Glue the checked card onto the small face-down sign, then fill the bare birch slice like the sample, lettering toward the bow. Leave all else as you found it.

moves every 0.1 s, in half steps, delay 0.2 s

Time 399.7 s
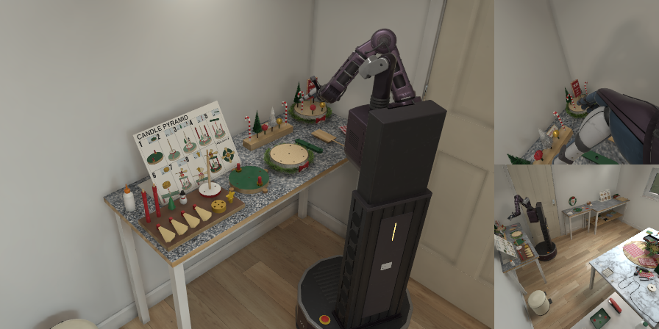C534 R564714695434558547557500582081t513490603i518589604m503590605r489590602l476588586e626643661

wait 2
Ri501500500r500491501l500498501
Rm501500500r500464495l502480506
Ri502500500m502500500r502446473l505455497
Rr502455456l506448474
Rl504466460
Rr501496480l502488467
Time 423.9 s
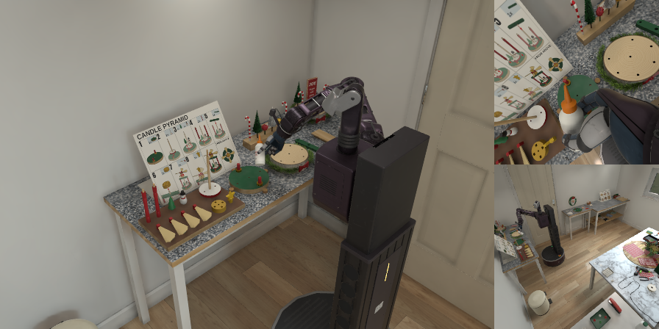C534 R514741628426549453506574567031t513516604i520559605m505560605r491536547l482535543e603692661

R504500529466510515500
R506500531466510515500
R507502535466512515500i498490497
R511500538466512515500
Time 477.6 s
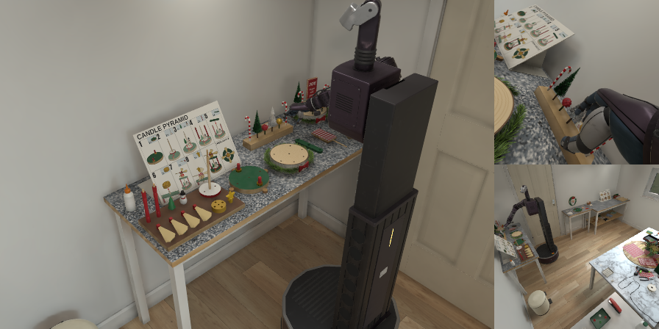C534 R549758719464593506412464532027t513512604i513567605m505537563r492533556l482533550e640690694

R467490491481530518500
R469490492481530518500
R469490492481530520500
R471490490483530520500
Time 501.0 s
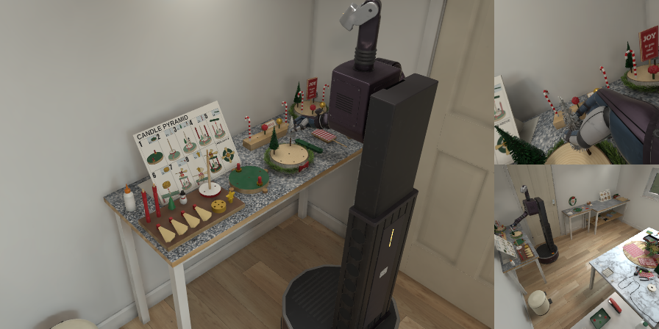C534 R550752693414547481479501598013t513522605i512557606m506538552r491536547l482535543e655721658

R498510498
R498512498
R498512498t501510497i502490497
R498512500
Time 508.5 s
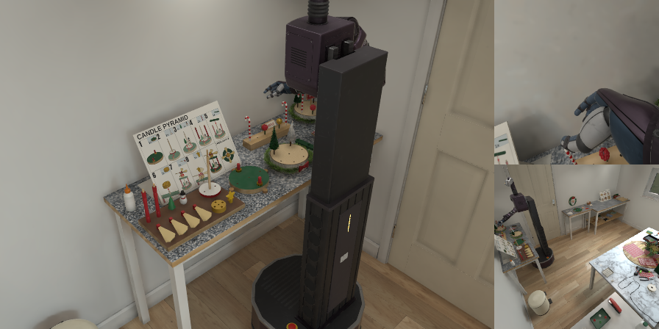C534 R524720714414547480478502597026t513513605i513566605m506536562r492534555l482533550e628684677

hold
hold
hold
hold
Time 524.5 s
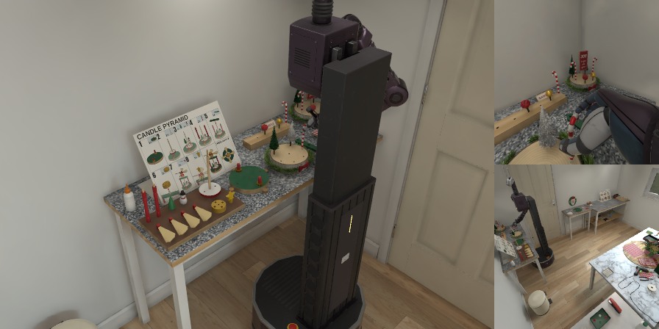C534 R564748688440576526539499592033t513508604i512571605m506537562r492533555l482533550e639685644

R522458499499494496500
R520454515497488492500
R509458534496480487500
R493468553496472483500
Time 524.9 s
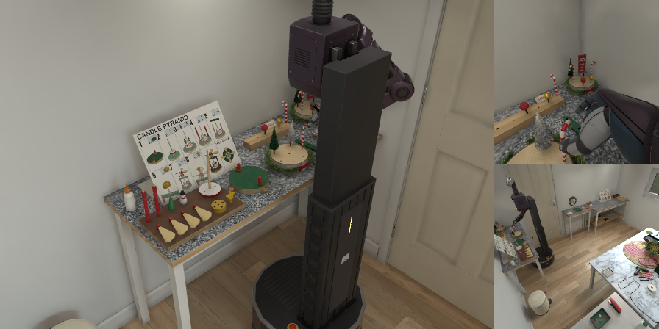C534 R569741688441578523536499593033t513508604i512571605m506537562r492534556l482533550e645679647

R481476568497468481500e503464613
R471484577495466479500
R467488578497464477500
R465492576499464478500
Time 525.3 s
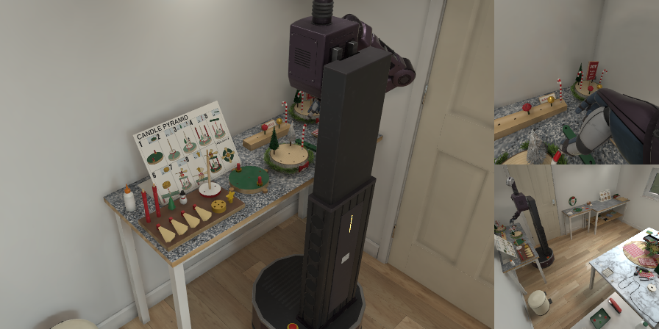C534 R566736700448585509515499599033t513508604i512571605m506537562r492534556l482533550e647672668

R465492576499466478500
R467494576501466478500
R465496578501466478500
R465500576503464478500
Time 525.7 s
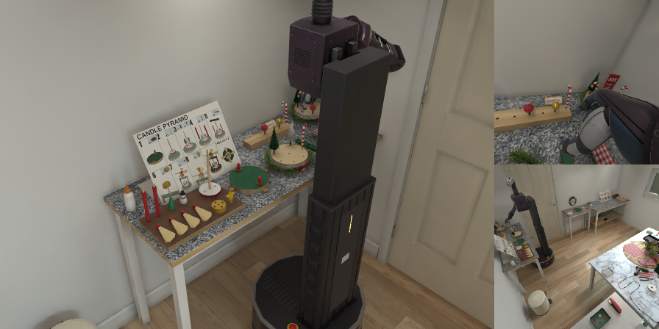C534 R560735715461592497491499600033t513508605i512571605m506537562r492534556l482533550e641666685

R463500576505464478500
R464502574507466479500
R464504572507466479500
R464510570509464481500
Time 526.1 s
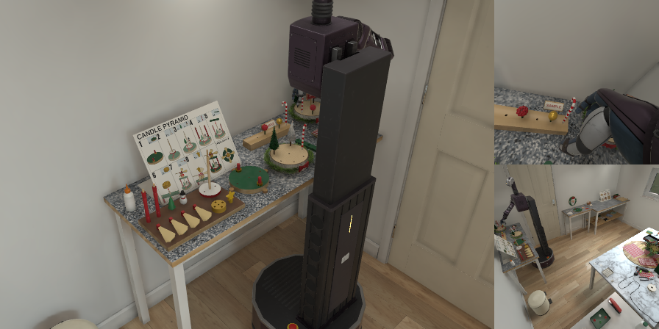C534 R554735730477597492467500595033t513508605i512571605m506537562r492534556l482533550e632665695

R464512570511464481500
R467518562510468483500
R471520552510470483500
R479520533510478487500
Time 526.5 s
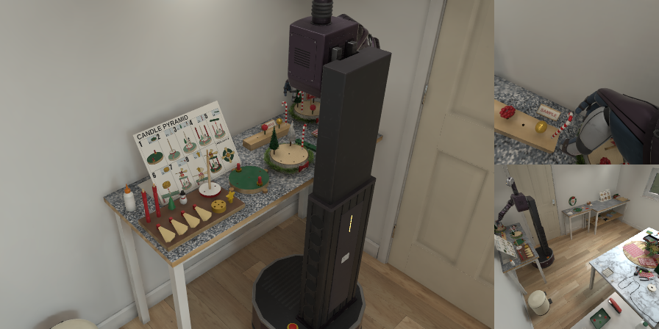C534 R548738745491599494446500584033t513508605i512571605m506537562r492534556l482533550e621666702

R487514520507486493500
R495508507505492497500e487498508
R498502502
hold
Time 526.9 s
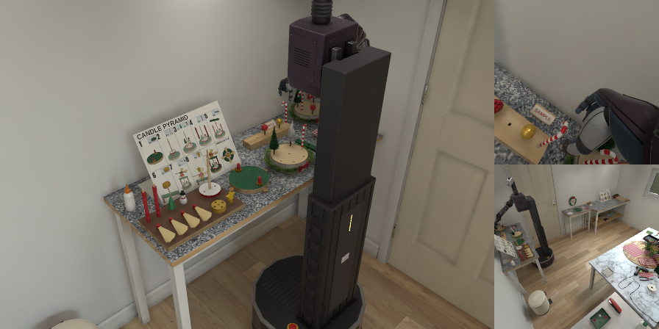C534 R546741750497600498437500578033t513508605i512571605m506537562r492534556l482533550e616668704

hold
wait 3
R501500494
hold
hold
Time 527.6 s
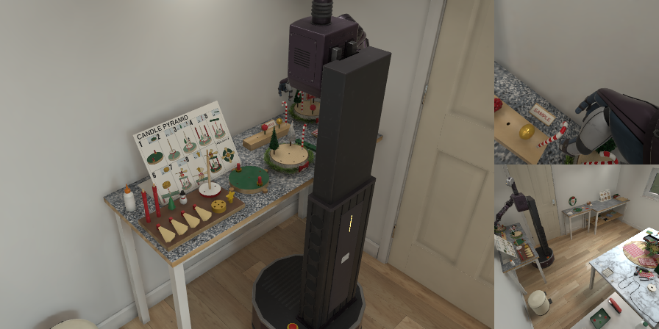C534 R546741750498600498436500577033t513508605i512571605m506537562r492534556l482533550e615667705

hold
R498506498
R498514498498498500500
R496524497498494500500
R498530500
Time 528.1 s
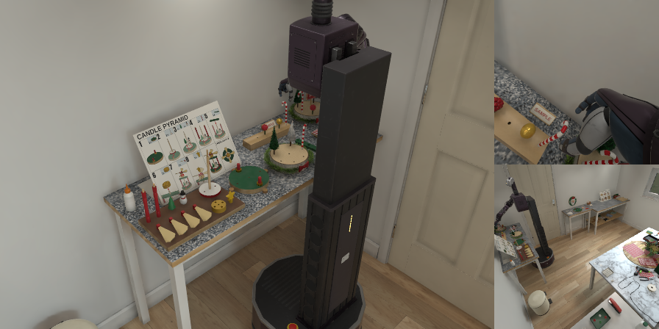C534 R546742750498600498436500577033t513508605i512571605m506537562r492534556l482533550e615668705

R498532498500496500500
R499530496
R498522498
R498514498
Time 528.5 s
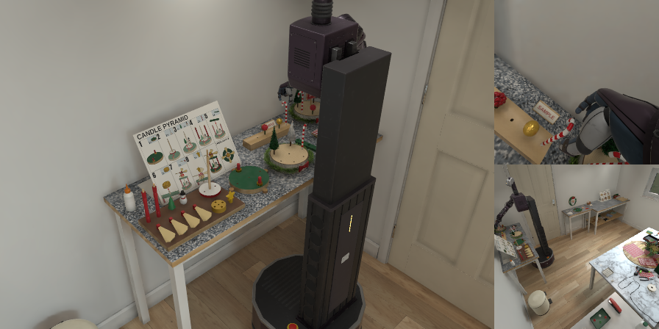C534 R545748750498600497434501575033t513508605i512571605m506537562r492534556l482533550e612671704

R498506498
hold
hold
Rt500505500i500495500
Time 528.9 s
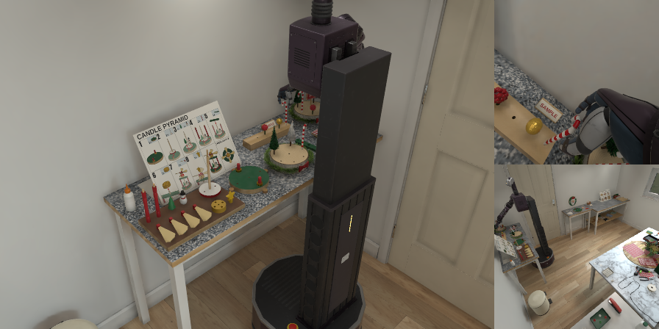C534 R545751750498600497434501575033t513508605i512571605m506537562r492534556l482533550e611672704

hold
R500500498t500505500
Rt500504500i500495500
Rt500504500i500495500
Rt500504500i500494500
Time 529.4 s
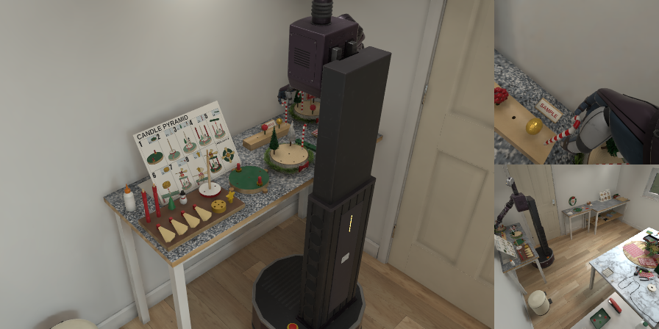C534 R545751750498600497434501575026t513513605i512566606m506537562r492534556l482533550e611672704

Rt500504500i500494500
Rt500504500i500494500
Rt500502499i501497499
Rt500506499i501494499m500500499r500500498l501500498
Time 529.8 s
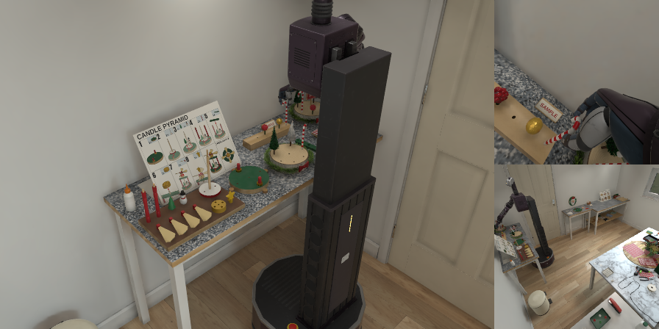C534 R545751750498600497434501575020t513516605i512561606m506537562r492534556l482533550e611672704

Rm500500497
Rt500507499i500494499r500500497
Rm500500497l500500498
Rm500500497r500500498l500500498
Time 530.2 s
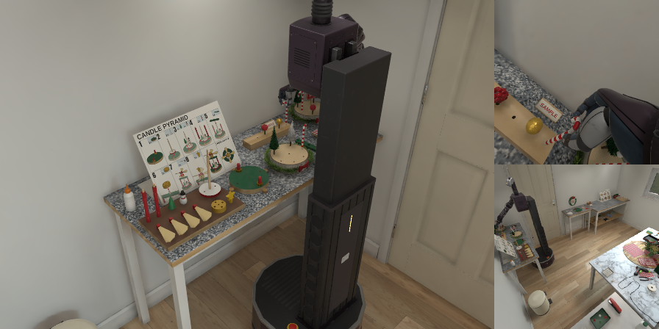C534 R545751750498600497434501575019t513517604i513560606m506537560r492534554l482533549e611672704

Ri501493499r500500498l500500498
hold
R498494498
R498484498m500500499r500501498l500501499
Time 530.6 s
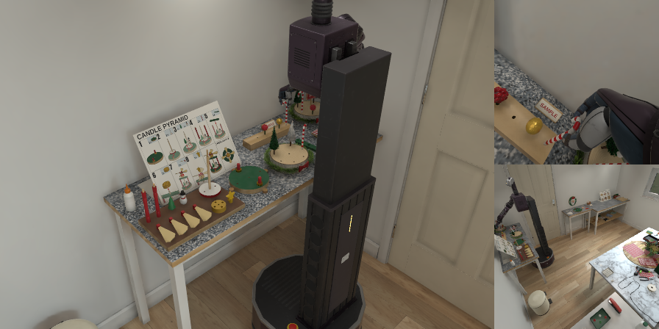C534 R545751750498600497434501575019t513517604i512559606m506537557r492534552l482533547e611672704

R500468498
R500452498
R499436494500494500500
R497424490500486500500
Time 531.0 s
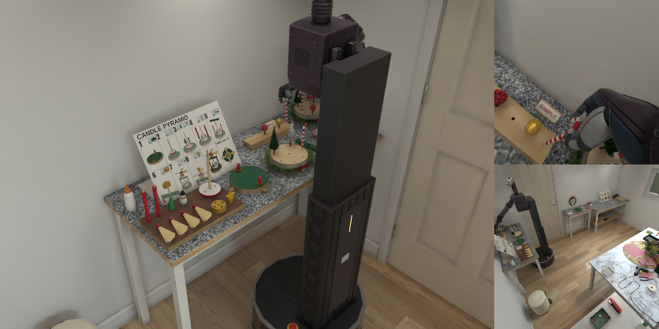C534 R545748750498600497434501575019t513517604i513559606m506537556r492535550l482534546e612670704

R497418477500478500500
R495418465500470502500
R493424449500464500500
R491434436500462500500
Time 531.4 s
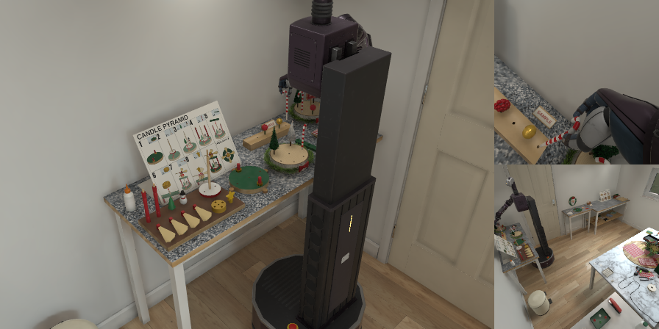C534 R545732747498600497426500567019t513517604i513559606m506537556r492535550l482534545e620659707

R490444426500460500500
R489454418498460500500
R488462412498460500500
R487472407498460500500
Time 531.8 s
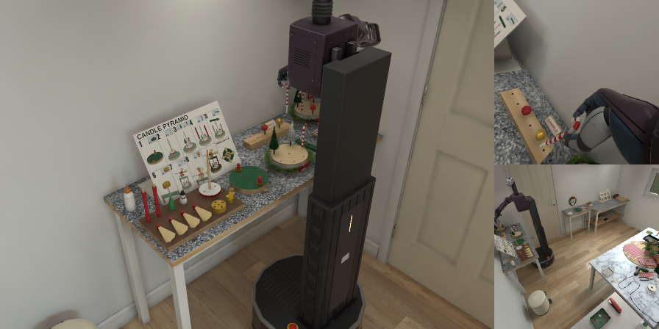C534 R543720735499600498411500546019t513517604i513559606m506537556r492535550l482534545e625651708

R485480405498460500500
R485486405500462500500
R487490403500462500500
R487496403498460502500
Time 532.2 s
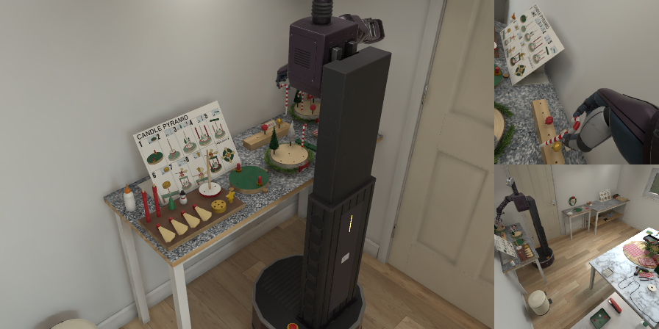C534 R541714717500600497402500520019t513517604i513559606m506537556r492535550l482534545e627649707

R487502403498460500500e485510504
R485508405500460500500
R485512405500460500500
R487518405498462500500
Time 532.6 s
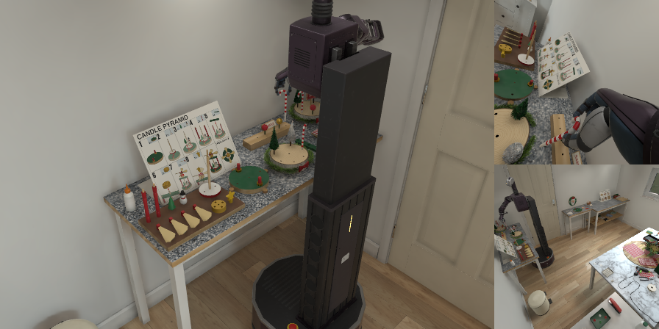C534 R538714698500600497400500493019t513517604i513559606m506537556r492535550l482534545e624652708

R489526408498462500500
R488534412500462500500
R487544417500460500500t501506499l500500499
R488554424500460500500
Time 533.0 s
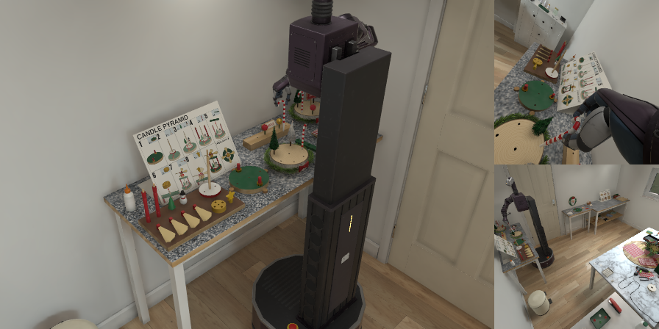C534 R536717682501600497405500470019t513517604i513559606m506537556r492535550l482534545e620658708

R491562436500462500500
R493566451500466500500
R494558467500472500500
R497544481500480500500
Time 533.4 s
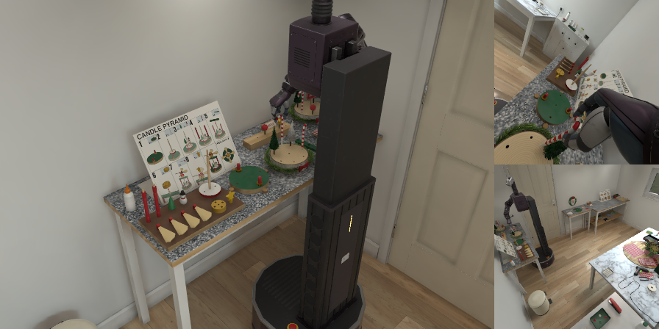C534 R534729666502600497418500443019t513517604i513559606m506537556r492535550l482534545e609669706

R499526492500488500500
R499512496
hold
hold
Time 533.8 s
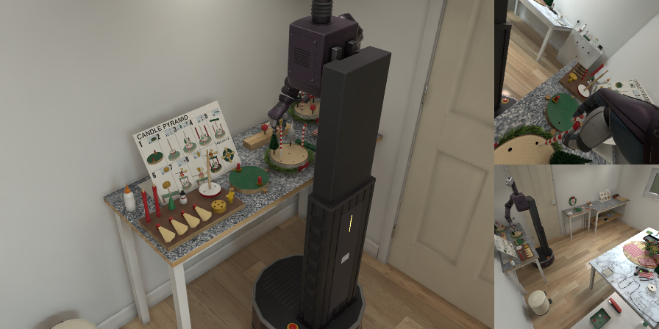C534 R533737662502600497426500433019t513517604i513559606m506537556r492535550l482534545e606672705

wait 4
R501500496
R503502494
R503504490
R504506488
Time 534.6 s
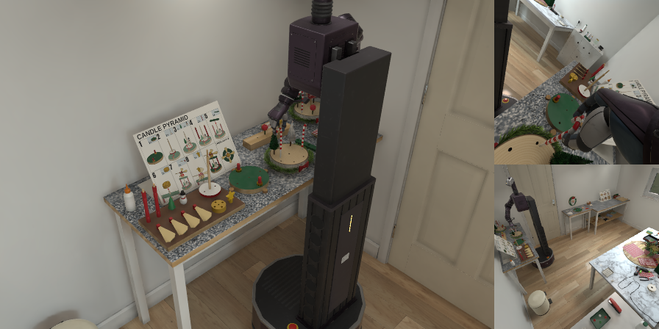C534 R533737662502600497426500433019t513517604i513559606m506537556r492535550l482534545e606672705

R501508490
R499510494
R496510497
hold
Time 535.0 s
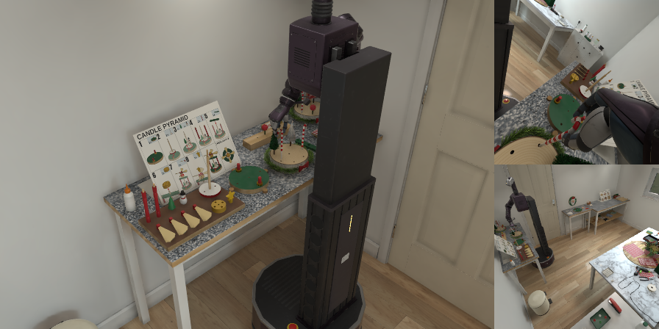C534 R534738661502600497426500433019t513517604i513559606m506537556r492535550l482534545e606673704

R496504499
hold
R498502498
R498502498
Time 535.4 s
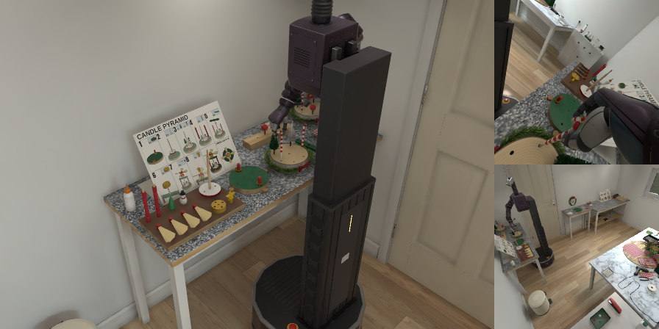C534 R534740660502600497426500433019t513517604i513559606m506537556r492535550l482534545e605674704

R498504498
hold
R500504498
hold
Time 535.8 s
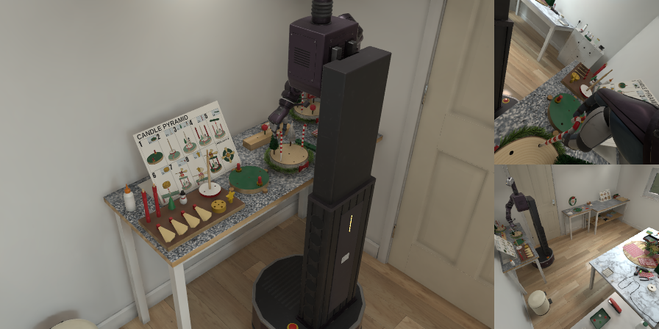C534 R534741660502600497426500433019t513517604i513559606m506537556r492535550l482534545e605674704

R500504498
R498506498
R498510498
R498510500
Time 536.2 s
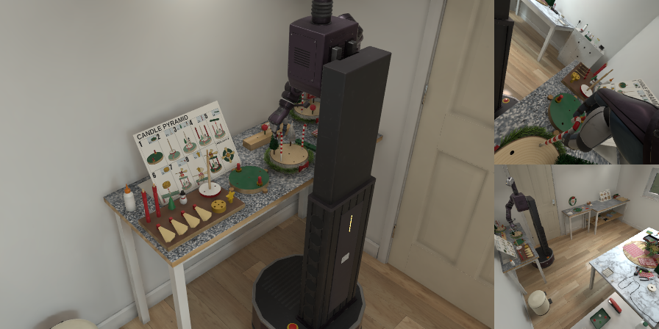C534 R534741660502600497426500433019t513517604i513559606m506537556r492535550l482534545e605674703

R498510500
R498510498
R500510498
R500510498
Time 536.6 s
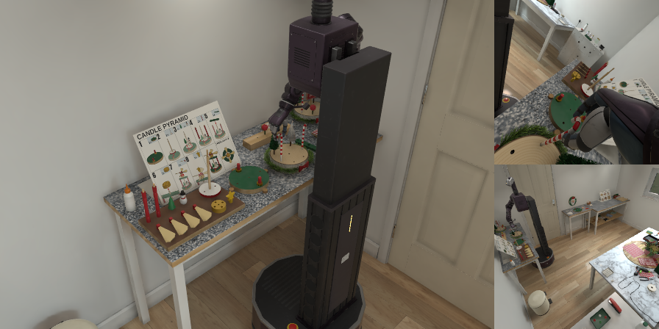C534 R534743661502600497426500433019t513517604i513559606m506537556r492535550l482534545e605675703

R498512498
R498512498
R498512498
R500512500
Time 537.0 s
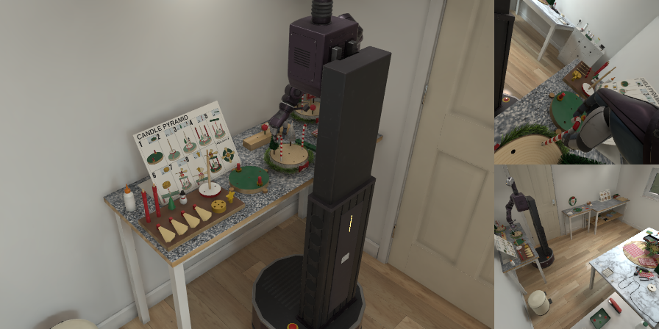C534 R534746660502600497426500433019t513517604i513559606m506537556r492535550l482534545e604676702

R500512500
R498510498
R498508498
R500498498
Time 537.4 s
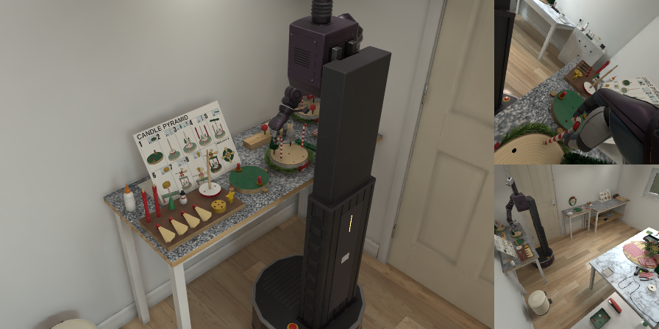C534 R534748661502600497426500433019t513517604i513559606m506537556r492535550l482534545e604677702

Rt500506500i501494499
R498496500t499504500i500497499
Ri500497499
Rt499504499i500497499
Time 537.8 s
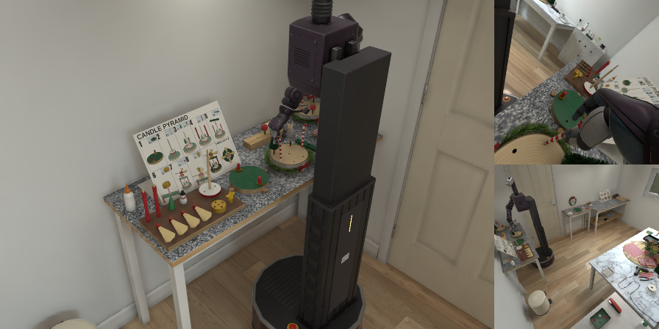C534 R534748660502600497426500433010t514522604i514552605m506537556r492535550l482534545e604677702

hold
Ri500498500
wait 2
Rt499504499
Rt499500500i499504501m500500501r499500501l500500501
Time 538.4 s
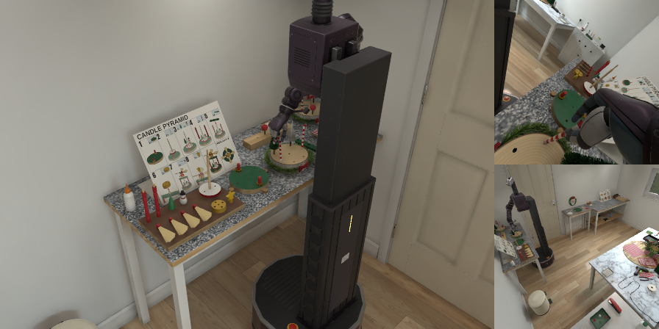C534 R534748661502600497426500433007t514524604i514549604m506537556r492535550l482534545e604677702

Rt499492501i499513502m500501503r500499502l500500502
Rt499485501i499520502m500501504r500499506l500499503
Rt499485500i500518500r500499505l500500502
Rt500490500m499499504
R500500498l500500501
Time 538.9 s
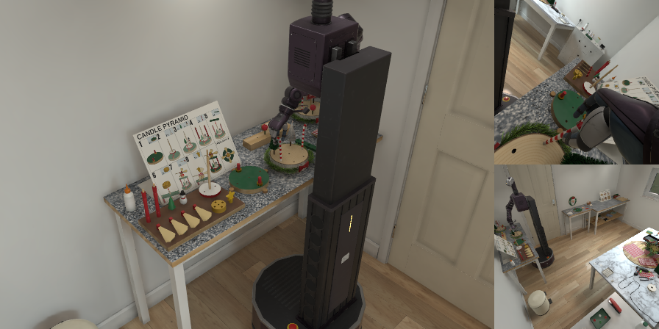C534 R534748660502600497426500433028t513512605i513566606m506538559r492534554l482533547e604677702

Rt500499500i500501500l500500501
Rm500500501l500500501
Rl500500501
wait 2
R498490498l501500501
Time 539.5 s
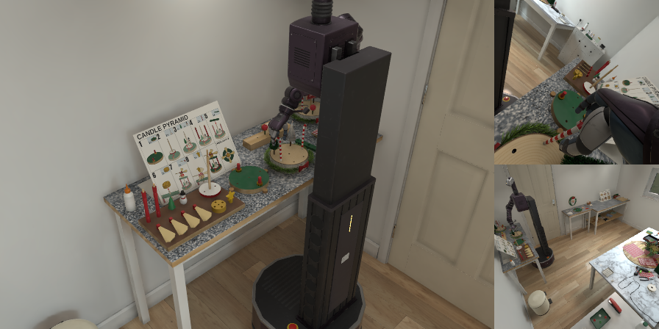C534 R534748660502600497426500433033t513508604i513570605m505537562r492534555l482533549e604677702

R498478500
R497458504
R497442510504502503500t500501500i500499500l500499501
R495430524509506507500t500506500i500494500m500500499r500500499l500500499
R492428541514508512500t500501500i500499500m500499500r500501500l500499500
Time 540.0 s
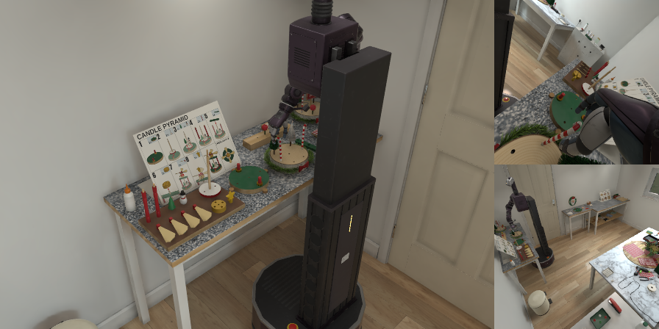C534 R534742661502600498426500433033t513508604i513570605m505537562r492534555l482533550e606674704

R489440565518510515500t500505500i500495500m500500499r500500499l500500499
R486458585520510517500t500499500i500501500m500500501r500500501l500500501
R484482599522512517500
R483500607526512518500
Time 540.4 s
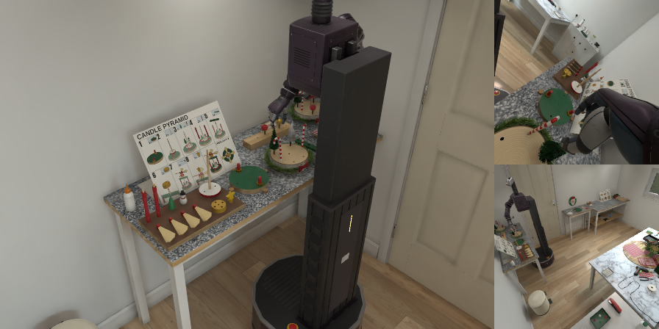C534 R532730669495600506422500437029t513511604i513567605m505536562r492534555l482533549e610668706

R484520605526512518500
R484534603526514518500
R485550595526514518500
R484564587526512516500
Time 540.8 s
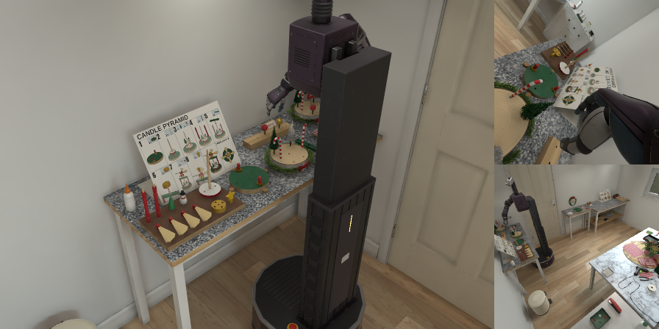C534 R529730693483595525417500444029t513510604i513568605m505537563r492534556l482533550e615664707

R484578574526512516500
R485588565528512516500
R488592547526512514500
R491588533523512511500
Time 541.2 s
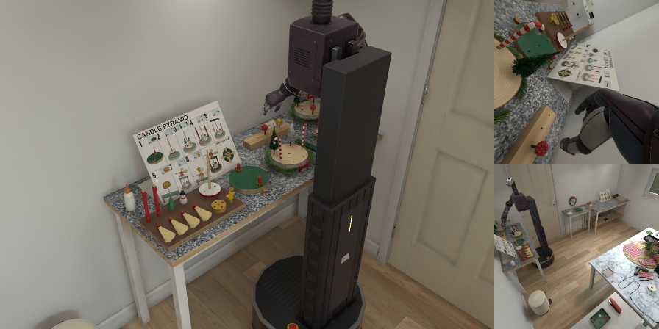C534 R526743711476587543412499452030t513510604i513568605m505537563r492534556l482533550e612673702

R496570518517510508500
R497550508514506504500
R498526500
R498510498
